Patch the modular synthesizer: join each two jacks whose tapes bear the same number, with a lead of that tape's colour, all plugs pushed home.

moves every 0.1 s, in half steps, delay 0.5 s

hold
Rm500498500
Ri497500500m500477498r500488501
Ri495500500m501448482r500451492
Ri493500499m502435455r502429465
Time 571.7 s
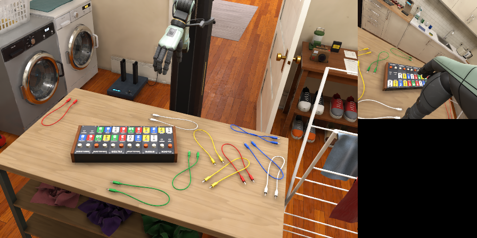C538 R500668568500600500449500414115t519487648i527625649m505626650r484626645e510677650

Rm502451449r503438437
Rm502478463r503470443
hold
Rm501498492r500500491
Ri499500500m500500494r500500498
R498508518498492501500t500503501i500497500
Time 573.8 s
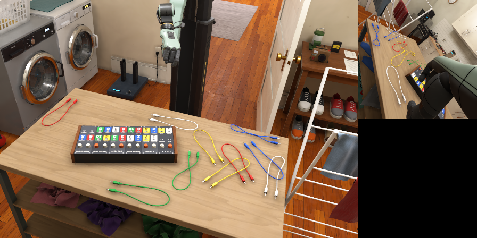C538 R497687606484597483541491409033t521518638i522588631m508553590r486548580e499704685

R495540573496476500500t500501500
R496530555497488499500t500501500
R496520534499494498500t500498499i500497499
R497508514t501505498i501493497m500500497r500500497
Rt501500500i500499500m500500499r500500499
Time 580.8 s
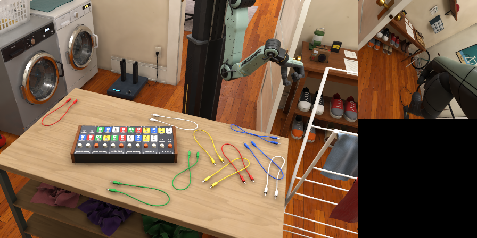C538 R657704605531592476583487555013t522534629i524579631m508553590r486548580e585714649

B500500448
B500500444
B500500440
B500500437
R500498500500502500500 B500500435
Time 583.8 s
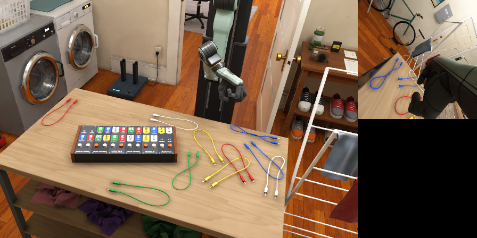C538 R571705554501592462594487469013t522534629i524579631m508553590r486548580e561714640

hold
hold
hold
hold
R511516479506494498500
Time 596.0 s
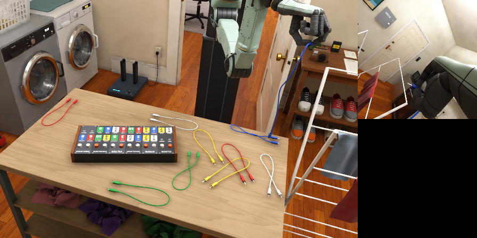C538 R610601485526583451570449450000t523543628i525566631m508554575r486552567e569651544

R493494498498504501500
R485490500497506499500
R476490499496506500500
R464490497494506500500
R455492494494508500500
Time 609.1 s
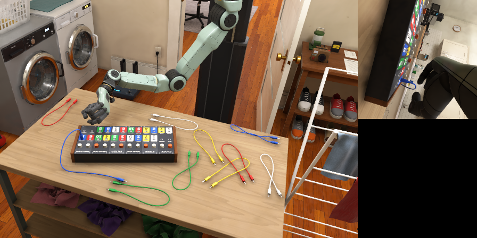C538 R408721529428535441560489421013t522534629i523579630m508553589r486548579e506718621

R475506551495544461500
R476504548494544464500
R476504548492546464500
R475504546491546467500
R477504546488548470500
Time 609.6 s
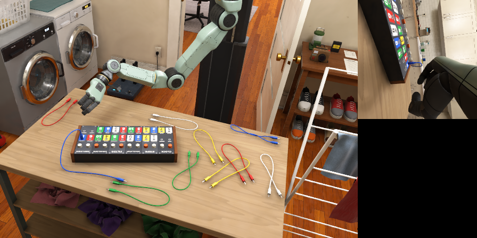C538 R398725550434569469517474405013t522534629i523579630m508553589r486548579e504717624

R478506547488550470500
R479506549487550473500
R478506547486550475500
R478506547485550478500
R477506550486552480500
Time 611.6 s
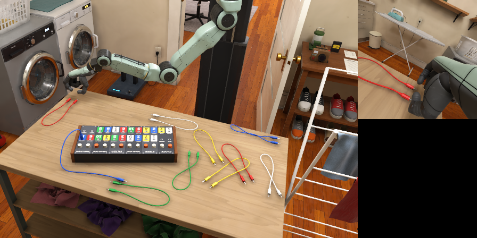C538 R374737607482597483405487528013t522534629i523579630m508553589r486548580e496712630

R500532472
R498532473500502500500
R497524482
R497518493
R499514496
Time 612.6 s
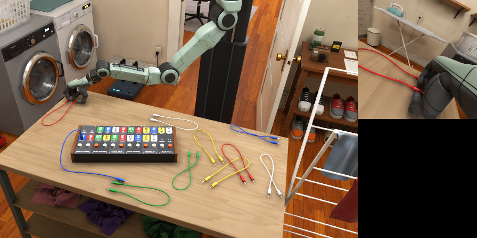C538 R374750602482597484406487531013t522534629i523579630m508553589r486548580e496712627

Rt500503501i500497500
Rt500504501i500495500
hold
Rt500503500i500495500
Ri500495500
hold
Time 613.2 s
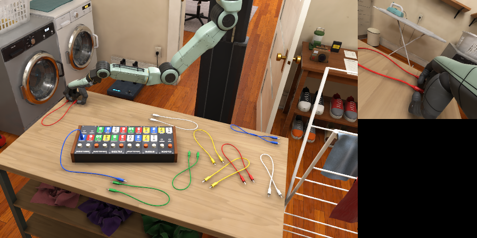C538 R374750602482597484406487531012t522534628i523579630m508553589r486548580e496712627

Rt500502500i500496500
Rt500502500i500496500
Rt500503500i500496500
Rt500504500i500496501
Rt500504500i500501501
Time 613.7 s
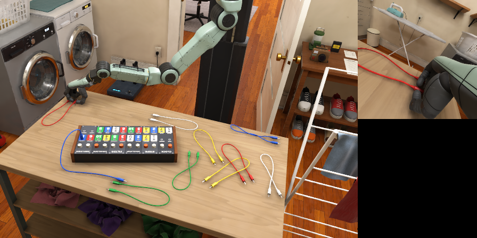C538 R373750602481597484406487531004t522539629i524572630m508553589r486548580e496712627

Rt500502498i500498498
Rt501508495i502491494m500500497r500501497
Rt501507496i502491495m500499496r500500496
Rt501509496i502490495
R500504500m500500496r500500497
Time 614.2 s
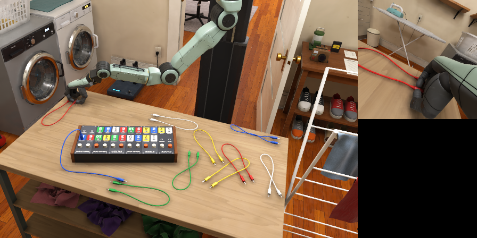C538 R373750602481597484406487531000t522542629i524567631m508553589r486548580e496712627

Rt501510496i502490495m500500496r500500497
Ri502489494m500500496r500500497
Rm500500496r500501497
Rt501511495i501488493m500500497r500501497
Ri502488493m500501497
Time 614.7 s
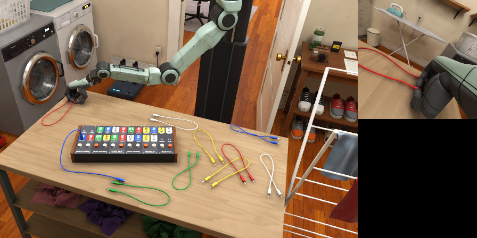C538 R374751602481597484406487531000t522543628i525567630m508552586r486548576e496712627

Rt502512494i503487492r500501498
Rm500501498
Rt502513494i502486492r500501498
hold
Rt502514493i501485491m500501499r500501499
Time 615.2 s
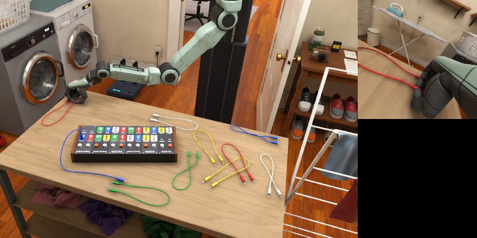C538 R373751602482597484406487531000t523543628i525567630m508552580r486550571e496712627

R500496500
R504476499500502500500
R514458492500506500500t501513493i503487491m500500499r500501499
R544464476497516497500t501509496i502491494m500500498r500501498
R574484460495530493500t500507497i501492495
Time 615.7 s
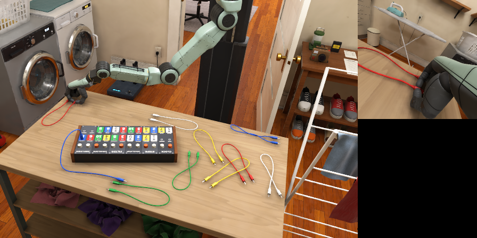C538 R373751602482597484406487531000t523543628i525566631m508553578r486551569e496712627

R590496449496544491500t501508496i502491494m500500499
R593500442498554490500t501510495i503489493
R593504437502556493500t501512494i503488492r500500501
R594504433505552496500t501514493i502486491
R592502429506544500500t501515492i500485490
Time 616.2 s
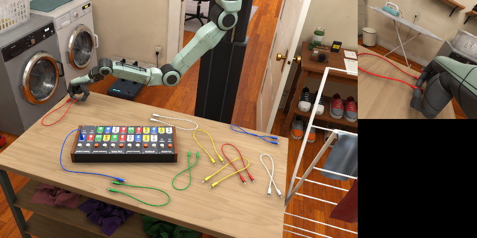C538 R380744599482597484409489540000t523543628i525566631m508554576r486552567e498713625

R590502428507536502500t502515492
R587504427507526502500
R580506430506516504500
R565516442503508503500
R548524457
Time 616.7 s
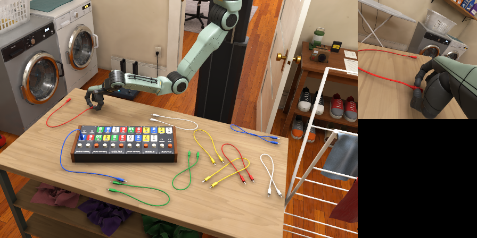C538 R405744582480598493437493577000t522543629i529566630m508554575r486552567e508716612

R529524476
R515520488t502511495i503489493
Rt501506497i502492495r500500499
R502502499i501493495
hold
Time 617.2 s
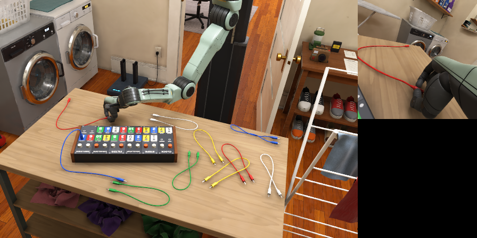C538 R426747565475597501452487587000t522543628i525566631m508554575r486552567e517716600

hold
hold
hold
hold
R500500500
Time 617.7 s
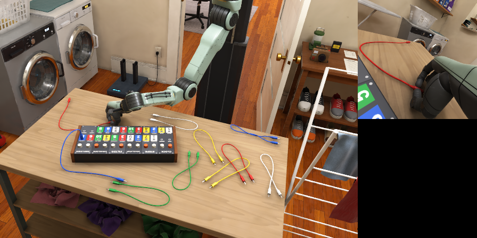C538 R429750563476597501452487587000t523542628i526566630m508554575r486552567e519717599

hold
Rt501504498i501495497
Rt500501499i500498499
Rt500499500i500501500
hold
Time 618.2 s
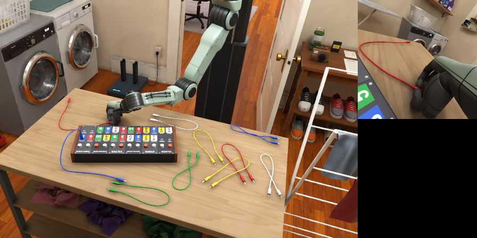C538 R429750563476597501452488587000t523542628i525567630m508554575r486552567e519717599

Rt500499500i500501500
Rt500499500i500502500
Rt500496500i500504500
Rt500493500i499509500m500499505r500498504
Rt500492501i499509500m500499507r500496507
Rt500496500i499507500m500500507r500497509
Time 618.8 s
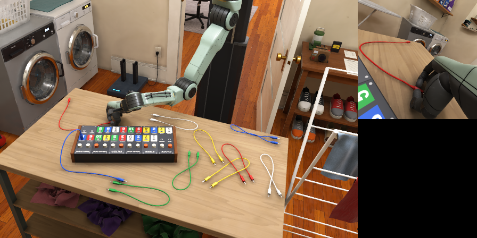C538 R429750563476597501452488587000t523541628i525567630m508554575r486552567e519717599

Ri499503500m500500507r500498508
Rm500500507r500500506
R500496500m500499506
R500486500r500500502
R503474501
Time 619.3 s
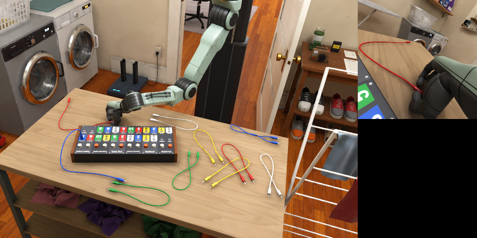C538 R429750563476597501452488587010t523535628i524576630m508553579r486550570e519717599

R510468504m500500501
R517468510
R526474516
R527480515
R516490509
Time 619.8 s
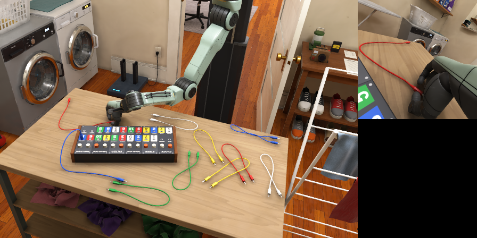C538 R429749563476597501452488587013t523534628i524578630m508552589r486549579e519716599

hold
hold
hold
R498474501501498497500
R498450501500492494500
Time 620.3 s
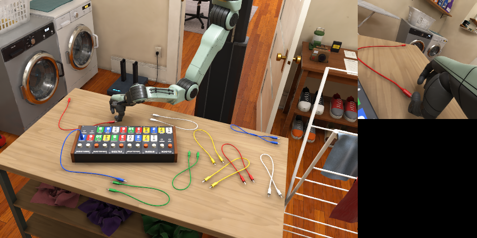C538 R434741566476597500452488587013t523534628i524578630m508552590r486548579e522719600

R493460498499480486500
R488482496499466475500
R483496496499456470500
R483500496498450468500
R488498496499448470500
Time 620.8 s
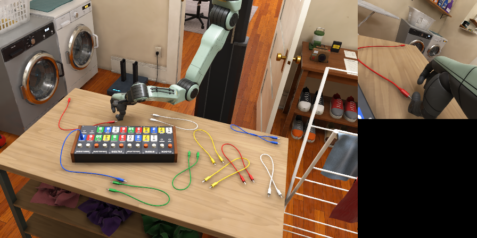C538 R434739566477597501451488586013t523534628i524578630m508552590r486548579e521718600

R490498496498446473500
R490500496499446475500
R490500496497446477500
R490500496498444479500
R490502496497444482500
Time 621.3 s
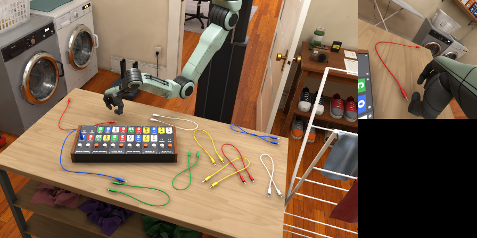C538 R432734565500600496424503565013t523534628i524578630m508552590r486548579e515716601

R491500495495442483500
R493500494495442483500
R494500496494442485500
R491500495491442488500
R494500496489444489500
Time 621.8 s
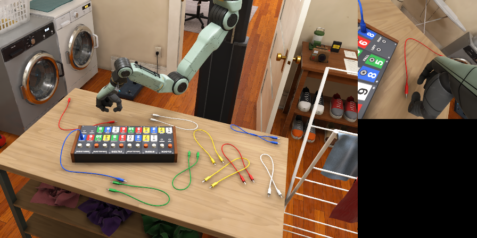C538 R430734564525597503405524519013t523534628i524578630m508552590r486548579e507712605

R494500496489444489500
R494500496486442493500
R494500496483442494500
R497498497481444497500
R497498497480444499500
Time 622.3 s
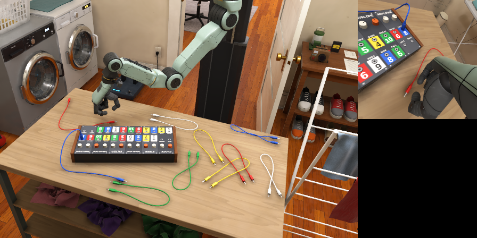C538 R429734563534593516414538465013t523534628i524578630m508552590r486548579e499707608

R497500497477446501500
R495500498475446501500
R493500498472448505500
R493498498468450506500
R494498500467452509500
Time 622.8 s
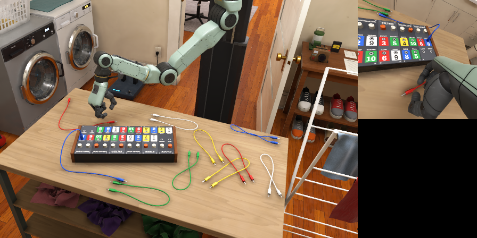C538 R427733562530593522449535421013t523534628i524578630m508552590r486548579e493703611

R494500500467456509500
R493512498469464508500
R491524499474472506500
R496536500486484501500
R499542498
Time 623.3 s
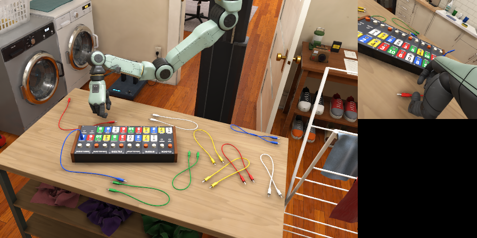C538 R425733560518598510496511401013t523534628i524578630m508552590r486548579e488699615

R502530499
hold
R501500502
hold
R501502502
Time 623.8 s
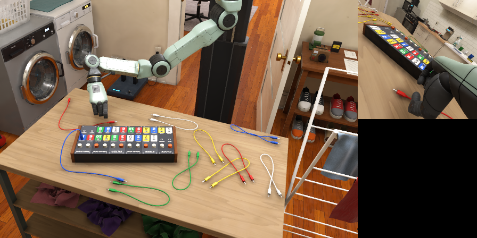C538 R423738559512599490526487404013t523534628i524578630m508552590r486548579e484697619

R513516506500496500500
R525530509501492502500
R525532509501494502500
R517524506
R508520503
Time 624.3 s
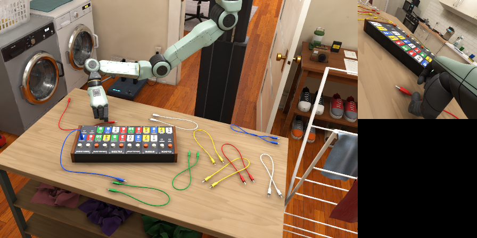C538 R423742559512599490526487404013t523534628i524578630m508552590r486548579e485697619

R503516501
R502510499
R502506499
hold
Rt500500501
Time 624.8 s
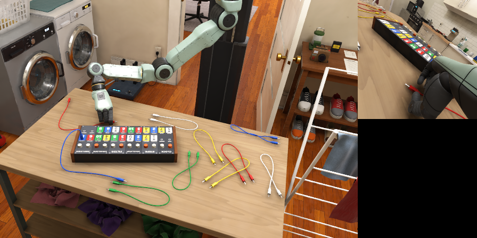C538 R427748561511599490530487405013t523534628i524578630m508552590r486548579e489702621

hold
hold
Rt500503501i500497500
Rt500504501i500495500
hold
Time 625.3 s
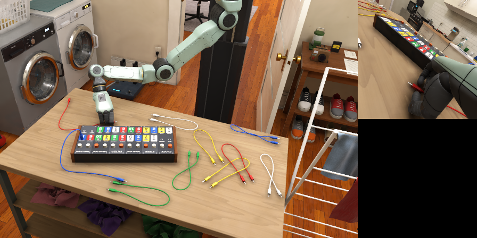C538 R428750562511599491530488405012t522534628i524578630m508552590r486548579e489703621

Rt500503500i501495500
R502502499i501495500
Ri501495500
Rt500501501i500495500
Rt500502501i500495500
Rt500503501i500495500
Rt500501500i500500499
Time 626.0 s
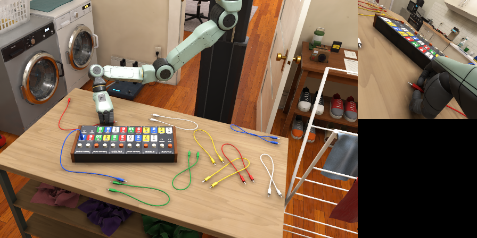C538 R428751562511599491530488405005t522539628i524573631m508552590r486548579e489703621

Rt501505498i501495497m500500499r500500499
R499504498t501511494i502489493m500499496r500500496
Rt502516492i503485491
Rm500500496r500500496
Rt502515493i503485491m500500496r500500497
